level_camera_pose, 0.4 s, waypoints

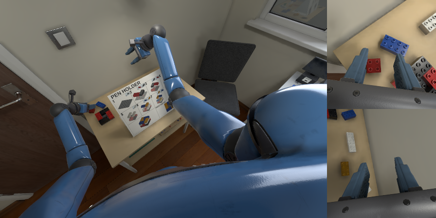R -189 439 637, -73 67 15, -46 -64 61, 48. L -493 678 466, 6 76 65, 99 6 -15, 48. Base. Camera 748, 0 84 54, 100 0 0
R453610409427567515454436561048 L377670366506576565599506485048 B500500500

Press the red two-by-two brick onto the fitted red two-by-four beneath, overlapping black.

L373673366496573568600500506048
